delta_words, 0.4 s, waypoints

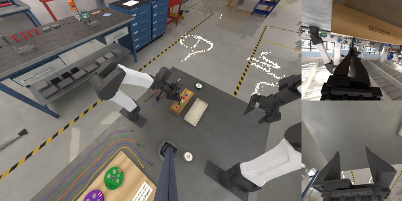R 560 517 220, -5 100 0, -80 -4 60, 75. L 181 548 354, 85 37 -37, 41 -3 91, 5. Camera 632, 0 84 54, 100 0 0

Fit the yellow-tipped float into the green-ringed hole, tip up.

R right 0 L down 10 close 5
